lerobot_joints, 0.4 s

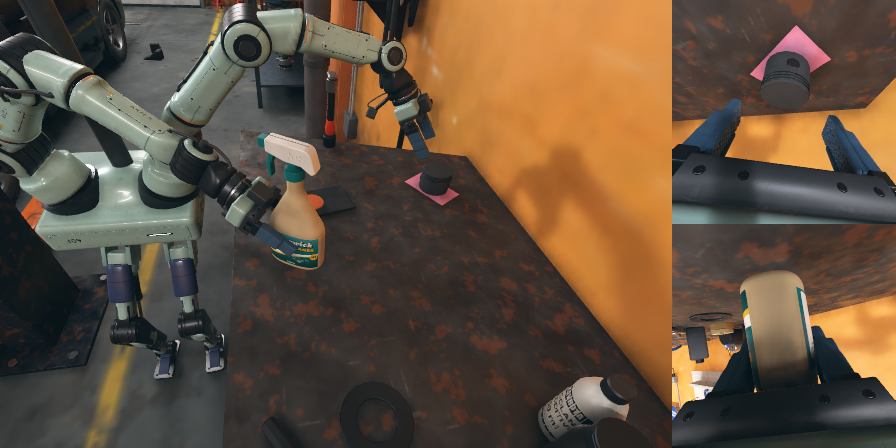R joints -69 55 -10 80 -115 6 109, 296 441 101, 45 76 -47, -86 50 0, 59. L joints 81 12 -10 73 35 47 -44, 36 785 127, 27 51 -82, -88 47 0, 94. Torso joints 284. Camera 744 411 559, -71 16 -69, 17 98 6
{"right_j1.pos": -69.4, "right_j2.pos": 54.7, "right_j3.pos": -10.3, "right_j4.pos": 79.8, "right_j5.pos": -115.2, "right_j6.pos": 6.4, "right_j7.pos": 109.0, "right_grip.pos": 63, "left_j1.pos": 81.2, "left_j2.pos": 12.2, "left_j3.pos": -10.4, "left_j4.pos": 73.1, "left_j5.pos": 35.2, "left_j6.pos": 46.8, "left_j7.pos": -43.6, "left_grip.pos": 100, "t1.pos": 284.5}

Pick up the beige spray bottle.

{"right_j1.pos": -66.9, "right_j2.pos": 54.2, "right_j3.pos": -6.8, "right_j4.pos": 80.1, "right_j5.pos": -118.4, "right_j6.pos": 5.3, "right_j7.pos": 108.4, "right_grip.pos": 53, "left_j1.pos": 82.7, "left_j2.pos": 8.3, "left_j3.pos": -8.8, "left_j4.pos": 79.6, "left_j5.pos": 40.5, "left_j6.pos": 44.8, "left_j7.pos": -50.6, "left_grip.pos": 87, "t1.pos": 284.6}
